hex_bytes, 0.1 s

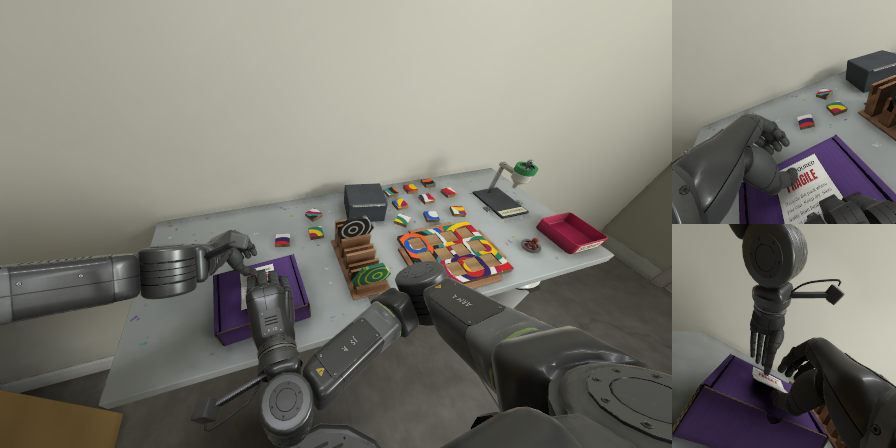R -148 454 270, -31 65 69, -16 -75 64, 28, tips 15 25 124, 21 68 125, 5 69 125, -13 69 121, -28 70 109. L -190 467 364, 34 92 20, 27 11 -96, 35, tips 15 -23 124, 21 -72 125, 4 -72 125, -13 -73 122, -28 -75 109. Base. Camera 546, 1 69 73, 100 -2 0

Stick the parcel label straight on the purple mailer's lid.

8017DB7CE800800800B4D8008008008008008008008008008008008008008008008008008008008008009F5800800800800800800800800800800800800800800800800800800
